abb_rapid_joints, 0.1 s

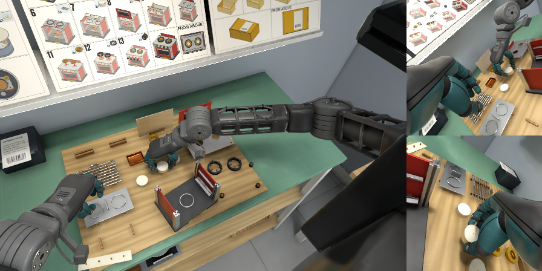R joints 53 24 -78 86 60 -45 -5, 524 35 53, 2 2 -100, 45 89 2, 32, tips 15 21 125, 24 68 126, 6 68 125, -10 40 61. L joints 25 91 -46 132 68 -22 9, 435 251 211, 20 -17 -96, -74 62 -26, 15, tips 15 -32 124, 24 -62 125, 7 -62 125, -10 -40 66. Torso joints 540. Base. Camera 113 222 798, 48 -39 -79, -55 -83 9
T_ROB_R: MoveAbsJ [53.1,24.3,-78.1,85.6,60.1,-45.0,-5.3], vmax, fine, tool0;
T_ROB_R: g_MoveTo 32.2;
T_ROB_R: Set_thumb [15.1,20.6,124.7];
T_ROB_R: Set_index [24.3,67.6,125.8];
T_ROB_R: Set_middle [6.1,68.0,125.0];
T_ROB_R: Set_ring [-9.9,40.3,61.4];
T_ROB_L: MoveAbsJ [24.6,90.7,-46.0,132.4,68.0,-21.9,9.5], vmax, fine, tool0;
T_ROB_L: g_MoveTo 15.4;
T_ROB_L: Set_thumb [14.6,-31.6,124.4];
T_ROB_L: Set_index [23.7,-61.7,125.3];
T_ROB_L: Set_middle [6.6,-62.2,125.5];
T_ROB_L: Set_ring [-9.8,-40.3,65.6];
Set_torso [540.3];
Set_base [0.0,0.0,0.0];

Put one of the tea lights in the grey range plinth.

T_ROB_R: MoveAbsJ [49.6,28.8,-77.8,97.3,48.6,-48.3,9.3], vmax, fine, tool0;
T_ROB_R: g_MoveTo 17.4;
T_ROB_R: Set_thumb [15.8,26.8,123.9];
T_ROB_R: Set_index [23.7,64.6,125.1];
T_ROB_R: Set_middle [6.1,66.7,124.8];
T_ROB_R: Set_ring [-9.9,40.4,61.3];
T_ROB_L: MoveAbsJ [24.6,90.8,-46.0,132.5,68.0,-21.9,9.5], vmax, fine, tool0;
T_ROB_L: g_MoveTo 15.6;
T_ROB_L: Set_thumb [14.5,-31.4,124.4];
T_ROB_L: Set_index [23.8,-60.9,125.5];
T_ROB_L: Set_middle [6.5,-62.3,125.5];
T_ROB_L: Set_ring [-9.8,-40.4,65.7];
Set_base [0.0,0.1,0.0];
